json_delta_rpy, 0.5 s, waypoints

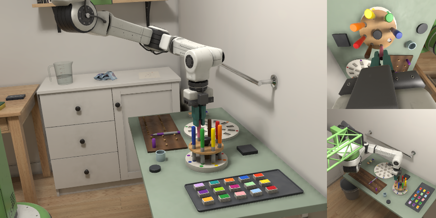R 718 -132 901, 0 0 -100, -98 -17 0, 13. Base. Camera 402 -1223 1334, 16 93 -32, 98 -19 -5

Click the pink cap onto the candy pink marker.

{"arm": {"position": {"x": 0.2, "y": 0.4, "z": 5.0}, "rotation": {"roll": 0.1, "pitch": 0.0, "yaw": 0.0}, "grip": 0.00}}
